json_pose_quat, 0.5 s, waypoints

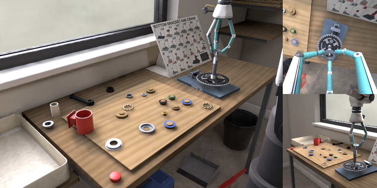R 395 -585 193, 0 0 -100, -43 -90 0, 39, tips 0 -27 199, 23 12 199, -22 12 199. Base. Camera 0 506 532, 54 -70 -46, -79 -61 0
{"arm": {"position": [0.395, -0.585, 0.193], "rotation": [0.001, -0.975, 0.222, -0.001], "gripper": 0.039, "thumb": [0.000, -0.027, 0.199], "index": [0.023, 0.012, 0.199], "middle": [-0.022, 0.012, 0.199]}, "base": [0.000, 0.000, 0.000]}

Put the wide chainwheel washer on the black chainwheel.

{"arm": {"position": [0.393, -0.585, 0.098], "gripper": 0.024, "thumb": [0.000, -0.019, 0.198], "index": [0.016, 0.006, 0.197], "middle": [-0.015, 0.006, 0.197]}}
